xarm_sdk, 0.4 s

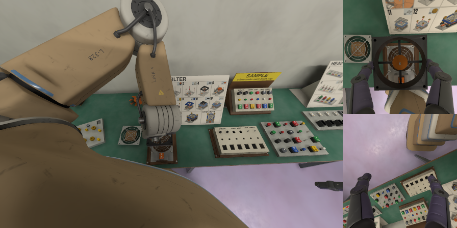R 271 -365 312, 0 0 -100, 0 100 0, 126, tips 0 -74 146, 0 74 147. L 264 195 141, 29 18 -94, 51 -86 0, 113, tips 0 66 147, 0 -64 148. Base. Head 28 55. Camera 80 32 645, 50 27 -82, 47 -88 0
right.set_servo_cartesian([271.1, -364.6, 312.1, 179.8, 0.1, -179.9])
right.set_gripper_position(850)
right.move_thumb(0.0, -74.4, 146.1)
right.move_index(0.0, 73.7, 146.7)
left.set_servo_cartesian([264.0, 194.8, 141.2, -179.8, -20.2, 30.7])
left.set_gripper_position(764)
left.move_thumb(0.0, 65.5, 147.2)
left.move_index(0.0, -64.4, 148.0)
base.move(0.0, 0.0, 0.0)
head.move(28.1, 55.0)

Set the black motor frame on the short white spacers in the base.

right.set_servo_cartesian([271.1, -364.9, 311.9, 179.8, 0.1, -180.0])
right.move_index(0.0, 73.6, 146.8)
left.set_servo_cartesian([262.5, 190.8, 133.4, -180.0, -20.1, 30.7])
left.set_gripper_position(663)
left.move_thumb(0.0, 42.1, 149.7)
left.move_index(0.0, -28.4, 149.3)
base.move(0.1, 0.0, 0.0)
